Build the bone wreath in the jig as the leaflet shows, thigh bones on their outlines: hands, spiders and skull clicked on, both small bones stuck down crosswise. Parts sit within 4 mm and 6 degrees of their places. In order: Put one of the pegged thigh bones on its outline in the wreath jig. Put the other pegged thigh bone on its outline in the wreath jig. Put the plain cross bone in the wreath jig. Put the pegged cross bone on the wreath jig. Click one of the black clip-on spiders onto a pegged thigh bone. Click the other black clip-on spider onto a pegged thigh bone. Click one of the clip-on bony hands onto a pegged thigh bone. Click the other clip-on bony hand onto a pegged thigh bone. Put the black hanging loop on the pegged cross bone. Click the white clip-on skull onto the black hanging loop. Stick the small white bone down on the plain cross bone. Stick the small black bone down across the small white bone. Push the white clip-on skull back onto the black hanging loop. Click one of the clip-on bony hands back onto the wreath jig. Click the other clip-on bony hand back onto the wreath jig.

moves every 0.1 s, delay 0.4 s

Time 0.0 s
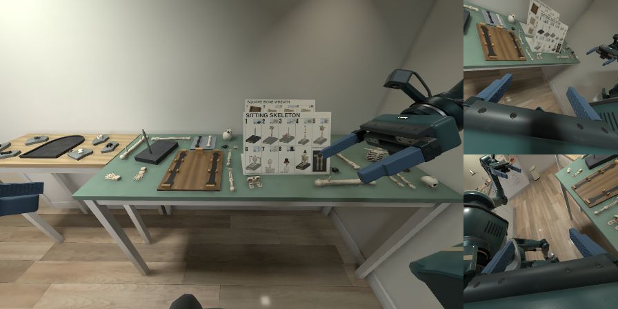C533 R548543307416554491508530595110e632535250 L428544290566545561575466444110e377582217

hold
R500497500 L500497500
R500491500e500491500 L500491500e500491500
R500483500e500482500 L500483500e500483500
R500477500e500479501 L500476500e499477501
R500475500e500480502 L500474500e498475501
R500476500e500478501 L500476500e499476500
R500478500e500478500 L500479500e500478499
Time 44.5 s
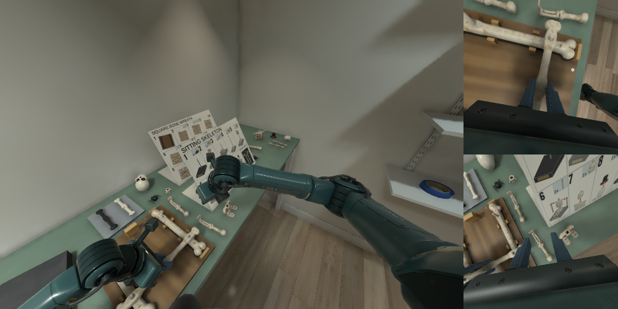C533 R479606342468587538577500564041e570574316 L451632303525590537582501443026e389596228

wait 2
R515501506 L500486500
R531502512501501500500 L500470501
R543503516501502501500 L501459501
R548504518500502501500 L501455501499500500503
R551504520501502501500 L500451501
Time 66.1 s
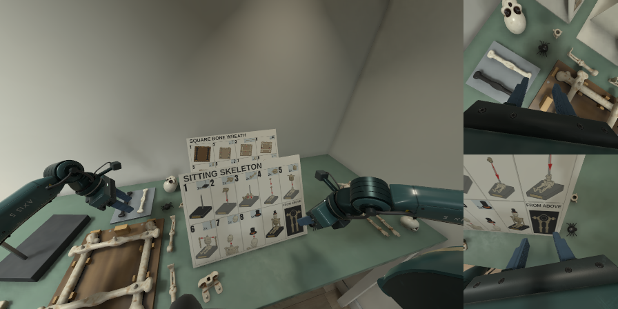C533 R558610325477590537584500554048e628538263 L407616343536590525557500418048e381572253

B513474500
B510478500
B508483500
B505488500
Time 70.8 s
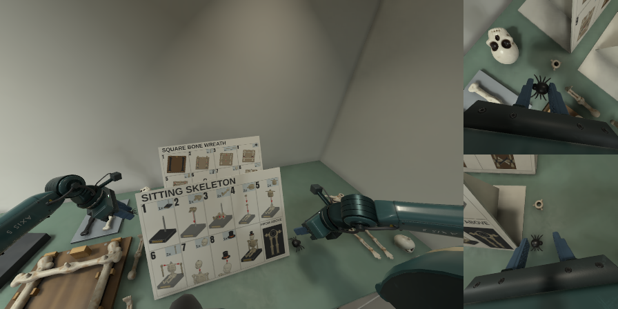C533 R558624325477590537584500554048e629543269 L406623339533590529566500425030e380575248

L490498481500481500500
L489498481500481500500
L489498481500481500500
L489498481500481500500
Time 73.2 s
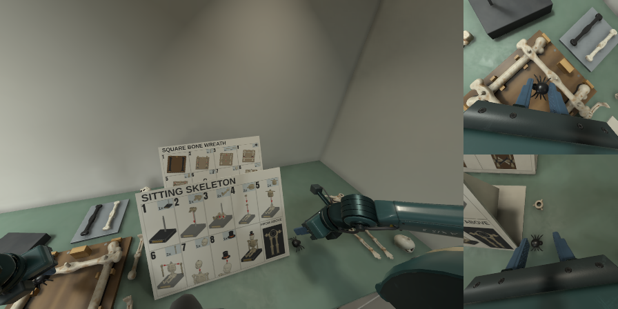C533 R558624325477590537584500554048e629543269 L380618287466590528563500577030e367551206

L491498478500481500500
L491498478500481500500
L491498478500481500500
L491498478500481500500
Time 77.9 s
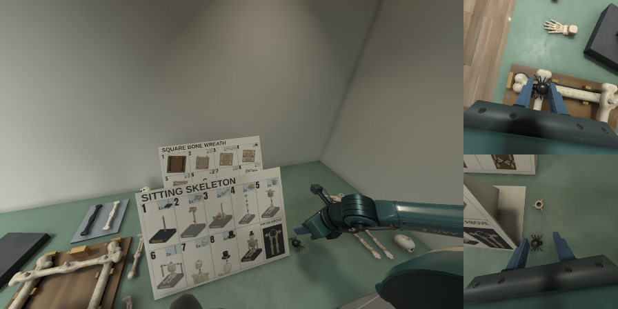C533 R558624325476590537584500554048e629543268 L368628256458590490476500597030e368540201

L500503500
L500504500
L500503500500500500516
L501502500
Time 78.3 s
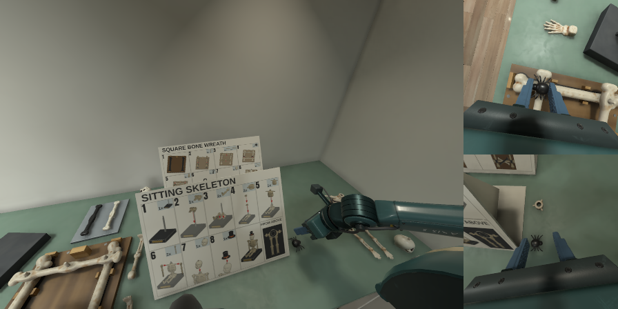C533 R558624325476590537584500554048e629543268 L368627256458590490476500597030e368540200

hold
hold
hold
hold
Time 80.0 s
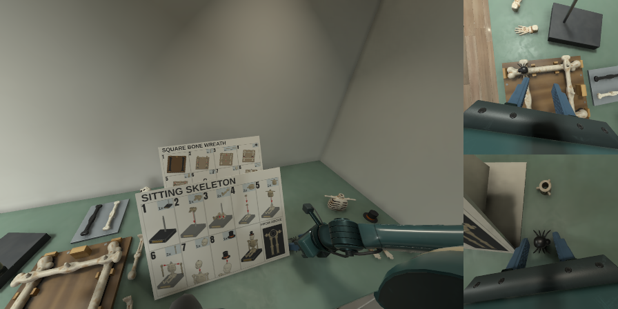C533 R555640321476590537584500554043e627553273 L379602270456589506512499599046e368538201

L521478525500518501500
L521477524500518501500e500516528
L520477524501518500497e502505528
L520477525501518500500e501500527
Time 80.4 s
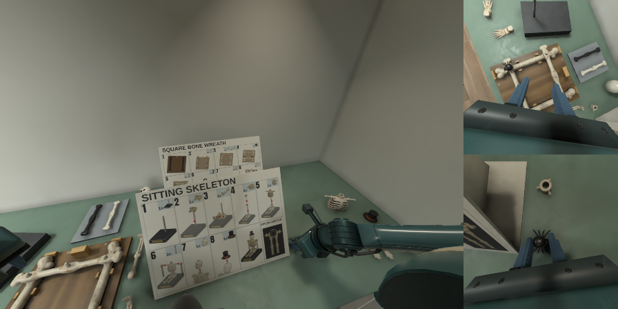C533 R555640321476590537584500554030e627553274 L387592281458589519538498593046e367550208

L521478525500518501500e501495529
L521478524500518501500e501490527
L521478524501518501500e503487526
L521477524501518500500e502485522
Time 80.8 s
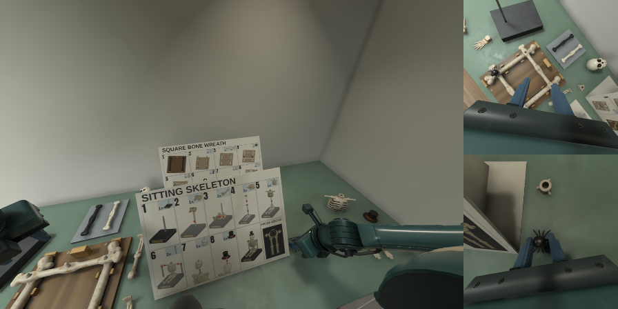C533 R555641321476590537584500554030e627553274 L396582291464588530561498579043e368557220

L521477524501517500500e504483523
L521478524501517501500e505484523
L521478523501518501500e506488522
L518480520500516500500
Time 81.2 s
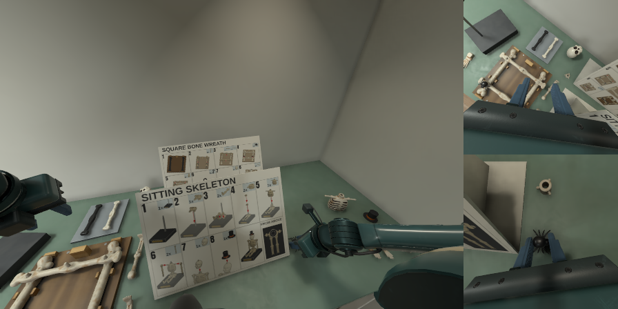C533 R555640321476590537584500554030e627553273 L405572301472587539580499560043e368553232

L515484517500513500500
L511489512501509500500
L507493508501506500500e502494505
L503496504
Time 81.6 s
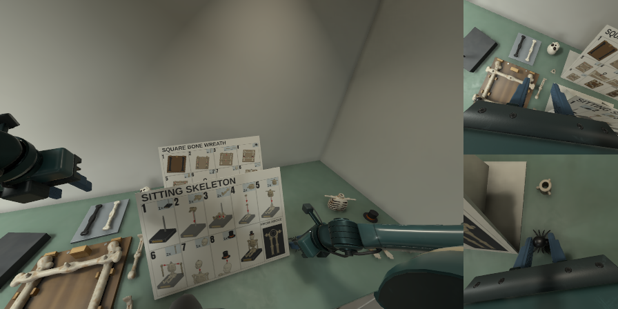C533 R555640321476590537584500554030e627553273 L414562311482587546593500537043e370547242

hold
hold
R500486500
R501470500500501500500
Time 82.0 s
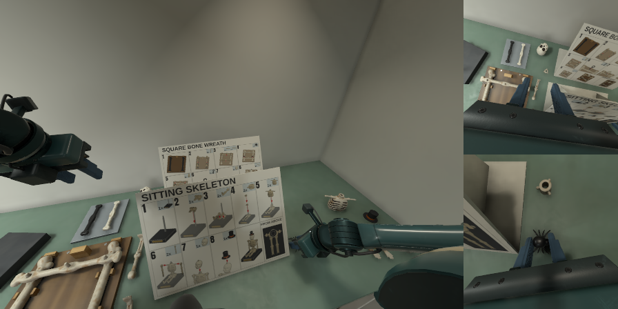C533 R555640321476590537584500554030e627553273 L418558316488587548597500525043e372545248

R503459501500504501500
R508457503501508501500
R514464505501513501500
R518474506501516500500
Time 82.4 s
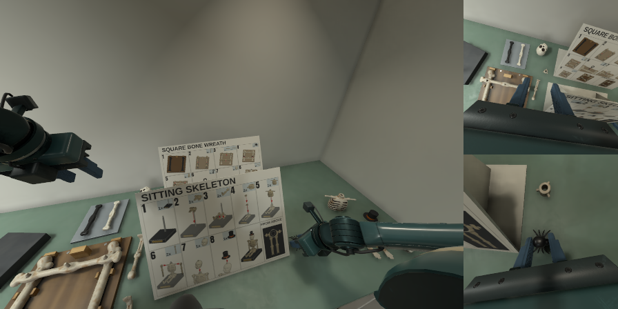C533 R555636321477590537585500553030e627552273 L418558316488587548597500525043e372545248

R521481507502518500500
R521483507503519501500
R521484507502519501500
R521484507502519500500
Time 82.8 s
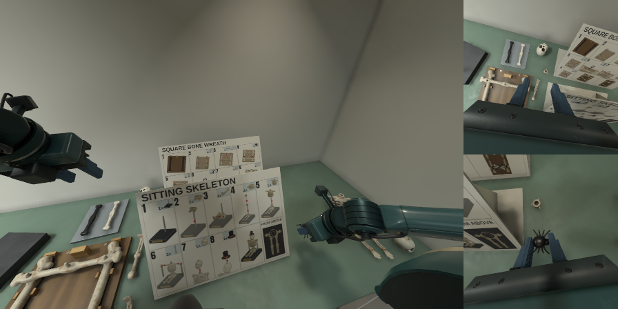C533 R560620323482589541591500540030e629541267 L418558316488587548597500525043e372545248

R521484507502519500500
R521485505502518500500
R518488504502515500500
R514490504501512500500
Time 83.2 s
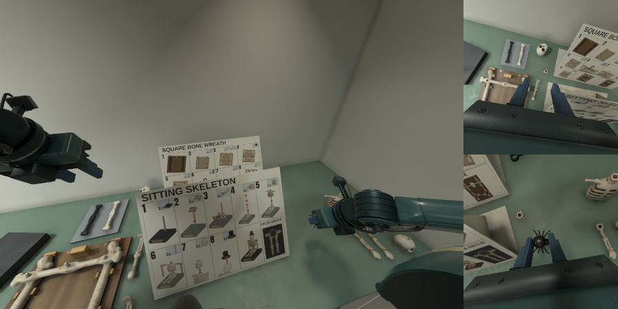C533 R569613326494588547599500514030e630535263 L418558316488587548597500525043e372545248

R509493503501508500500
R505496502500504500500
R502498501500502500500
R501499500
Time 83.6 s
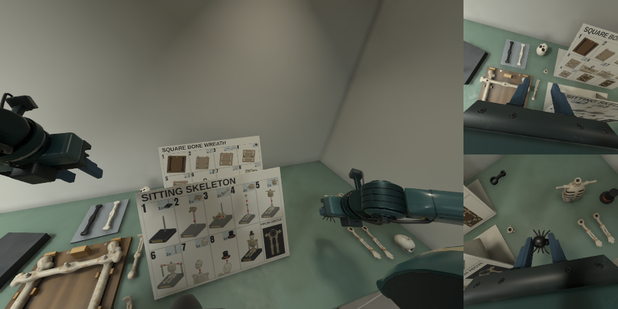C533 R577607328506587550599500489030e630532260 L418558316488587548597500525043e372545248

hold
hold
hold
hold
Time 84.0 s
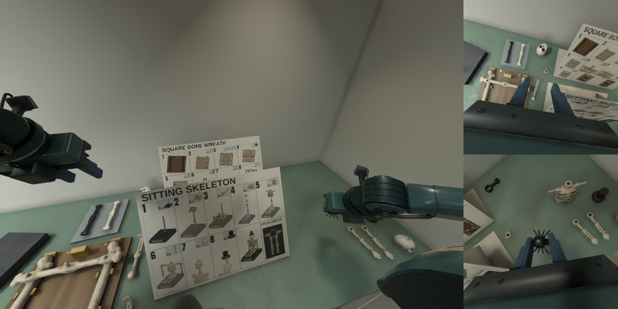C533 R579605329509587549598500482030e630532259 L418558316488587548597500525043e372545248

B500502500
B499504500
B499506500
B499508500
B498509500
B498511500
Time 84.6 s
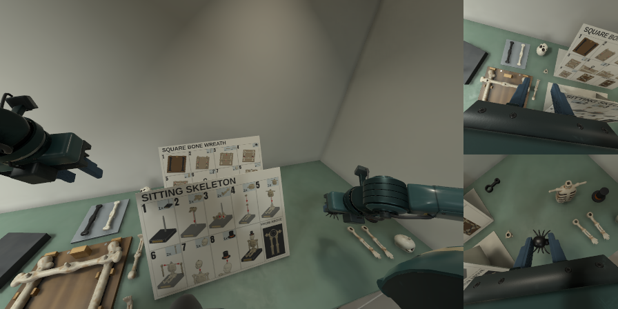C533 R579606329509587549598500483030e630532259 L418558316488587548597500525043e372545248

B498513500
B498515500
B497517500
B497518500
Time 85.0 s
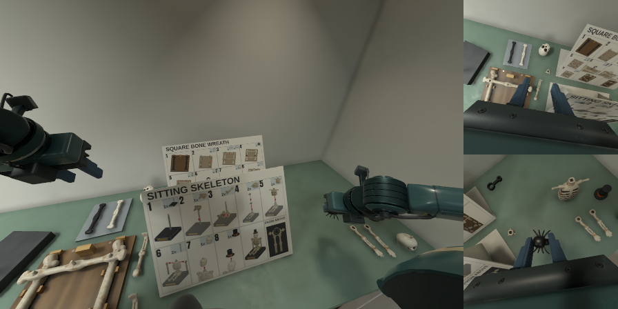C533 R579605329509587549598500483030e631531259 L418558316488587548597500525043e373545248

B497520500
B496522500
B496524500
B496525499
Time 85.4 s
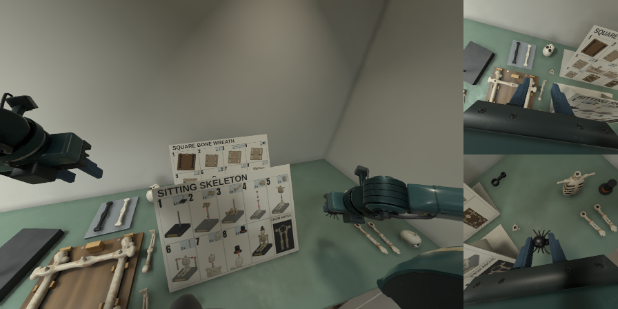C533 R579606329509587549598500483030e631532259 L418558316488587548597500525043e373545248

B496526499
B495527500
B495529500
B495531500
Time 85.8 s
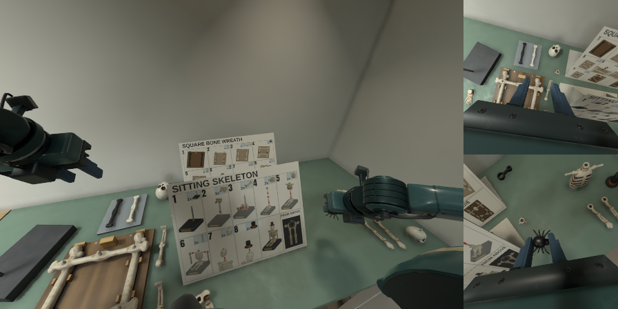C533 R579605329509587549598500483030e632532260 L418558316488587548597500525043e373545248

B495532500
B495533500
B494534500
B494535500
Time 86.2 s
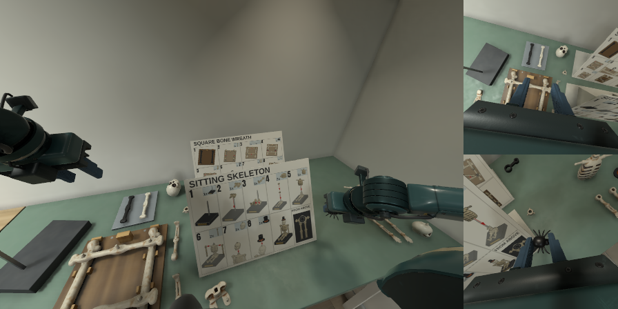C533 R579605329509587549598500483030e632532260 L418558316488587548597500525043e374545248

B494536500
B494537499
B494538499
R500500500 B494538500
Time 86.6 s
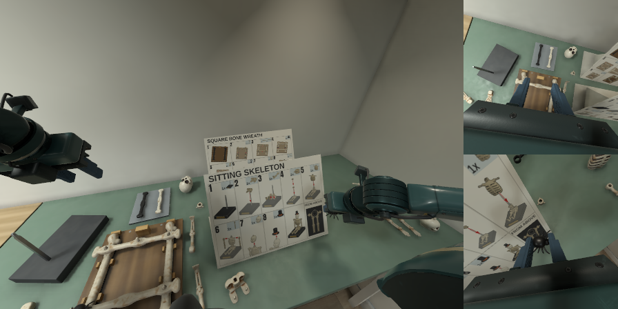C533 R579606329509587549598500483030e632532260 L418558316488587548597500525043e374545249

B493539500
B493540500
B493540500
B494540500
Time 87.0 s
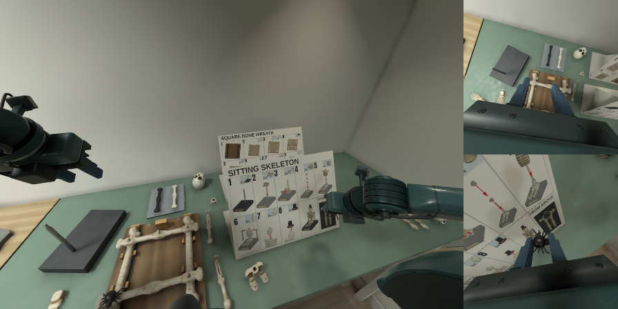C533 R579605329509587549598500483030e632532260 L418558316488587548597500525043e374545249

B494541499
B493541499
B493541500
B493541500
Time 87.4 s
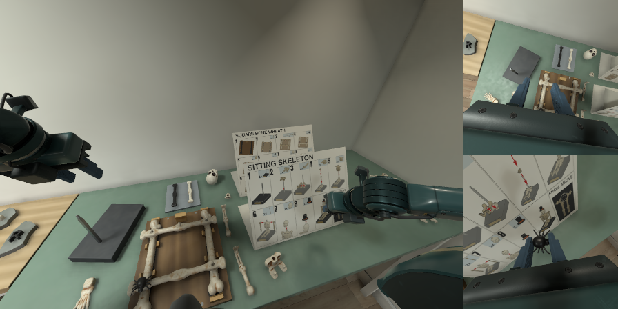C533 R579605329509587549598500483030e633532260 L418558316488587548597500525043e374545249

B493541500
B493541500
B493541500
B494540500
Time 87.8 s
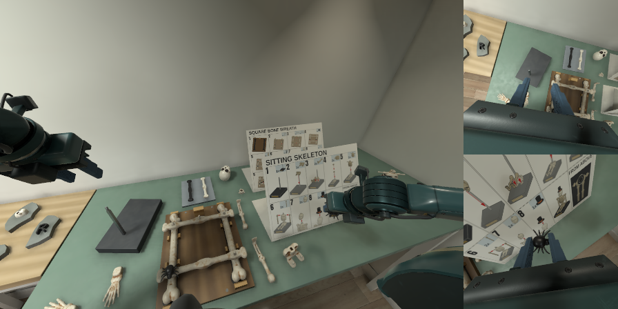C533 R579605329509587549598500483030e633532260 L418558316488587549597500525043e374545249

B494540500
B494540499
B493539499
B493538500
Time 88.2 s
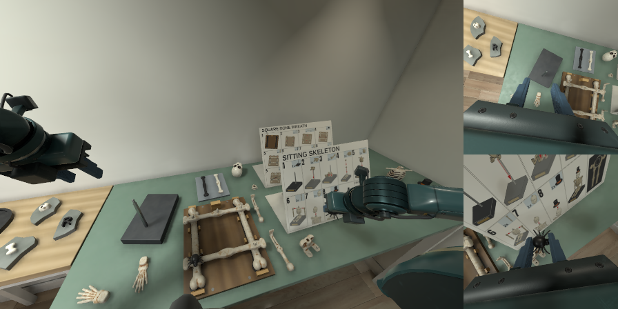C533 R579605329509587549598500483030e633532260 L418558316488587548597500525043e374545249

B494537500
B494536500
B494535500
B494535500
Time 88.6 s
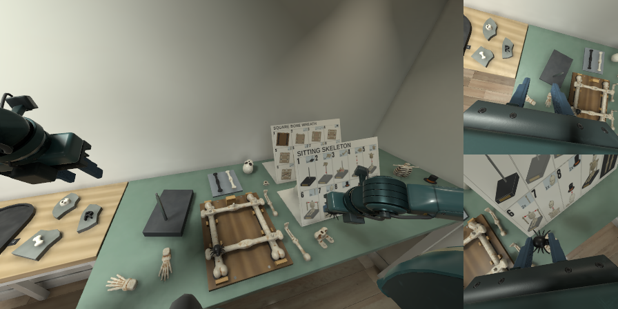C533 R579605329509587549598500483030e633532260 L418558316488587548597500525043e374545249

B495534500
B495532500
B495531499
B495530499
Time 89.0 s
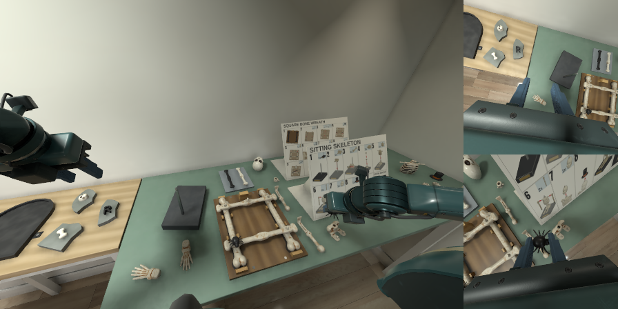C533 R579605329509587549598500483030e632532260 L418558316488587548597500525043e374545249

B495528500
B495527500
B496526500
B496524500
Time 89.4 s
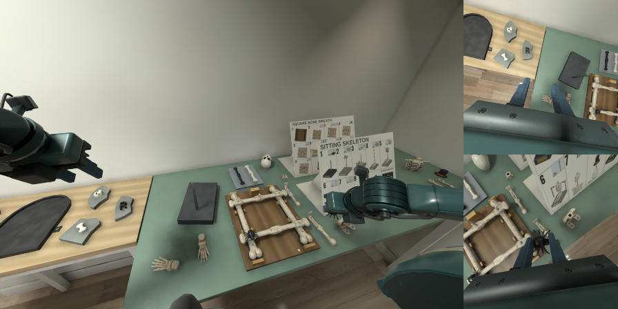C533 R579606329509587549598500483030e632532260 L418558316488587548597500525043e374545248

B496522500
B497520500
B497519500
B497518500
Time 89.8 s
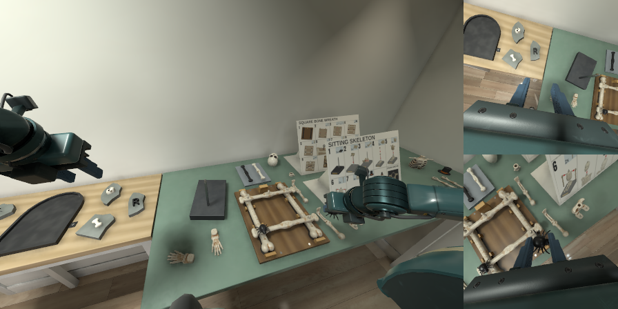C533 R579605329509587549598500483030e632532260 L418558316488587549597500525043e373545248

B497516500
B498514500
B498512500
B499510500
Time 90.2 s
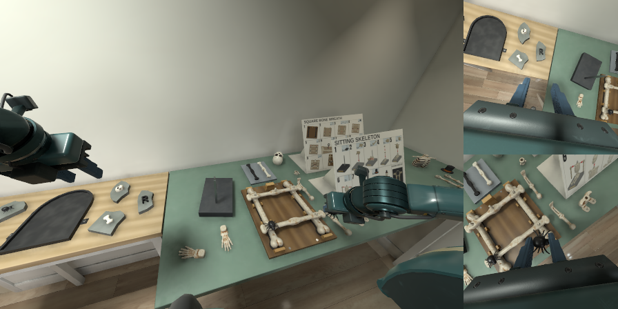C533 R579606329509587549598500483030e631532259 L418558316488587548597500525043e373545248

B499508500
B499506500
B499504500
hold
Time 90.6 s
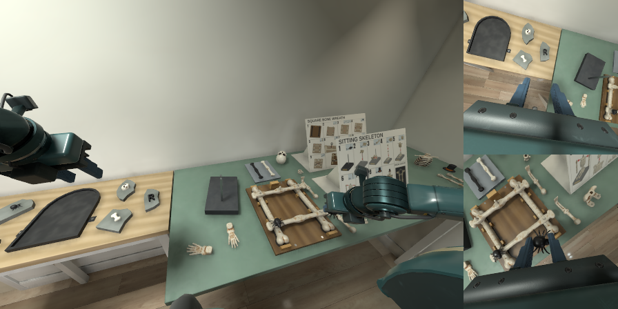C533 R579605329509587549598500483030e631532259 L418558316488587548597500525043e373545248

hold
hold
R502502504500506500500
R505505508499512501500
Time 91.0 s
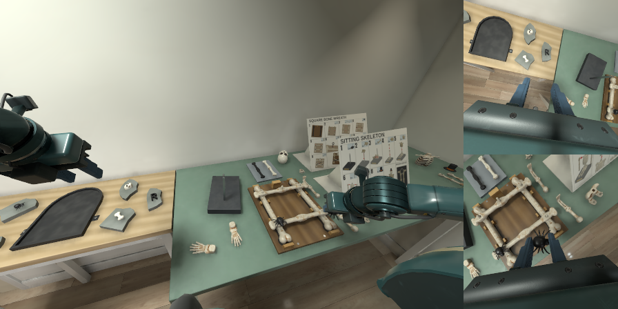C533 R579605329509587549598500483030e631532259 L418558316488587549597500525043e372545248

R506506511499515501500
R507507511499517501500
R507507511499518500500
R507507511499518500500
